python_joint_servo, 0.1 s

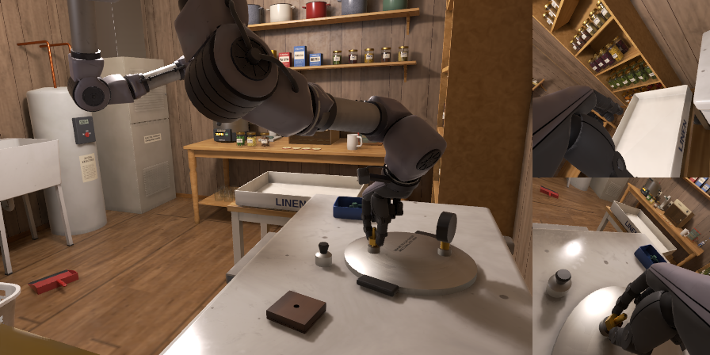R joints -5 24 85 59 -66 -71, 375 -342 912, -1 -1 -100, 52 86 -1, 4, tips 13 33 124, 22 60 125, 5 44 65, -12 41 58, -27 38 53. L joints -6 19 115 22 -58 -7, 487 327 1105, 22 0 -98, -95 24 -21, 96, tips 15 12 123, 26 -105 124, 5 -106 125, -16 -106 122, -40 -102 103. Torso joints 715. Base. Camera -211 -767 1210, 58 78 -24, 79 -61 -3
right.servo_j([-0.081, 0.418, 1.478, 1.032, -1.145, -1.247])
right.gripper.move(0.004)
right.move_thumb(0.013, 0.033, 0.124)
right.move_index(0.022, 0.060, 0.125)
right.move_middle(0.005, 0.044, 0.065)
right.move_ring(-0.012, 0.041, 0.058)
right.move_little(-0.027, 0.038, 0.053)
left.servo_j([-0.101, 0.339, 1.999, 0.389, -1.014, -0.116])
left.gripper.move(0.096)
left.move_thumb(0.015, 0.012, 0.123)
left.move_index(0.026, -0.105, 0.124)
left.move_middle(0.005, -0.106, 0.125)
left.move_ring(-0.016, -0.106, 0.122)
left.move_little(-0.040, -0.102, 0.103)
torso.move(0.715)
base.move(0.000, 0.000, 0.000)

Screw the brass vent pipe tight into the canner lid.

right.servo_j([-0.220, 0.362, 1.604, 0.775, -0.852, -0.715])
right.gripper.move(0.000)
right.move_thumb(0.017, 0.047, 0.120)
right.move_index(0.021, 0.046, 0.120)
right.move_middle(0.005, 0.044, 0.064)
right.move_ring(-0.011, 0.041, 0.057)
right.move_little(-0.027, 0.039, 0.052)
left.servo_j([-0.101, 0.338, 1.999, 0.386, -1.014, -0.117])
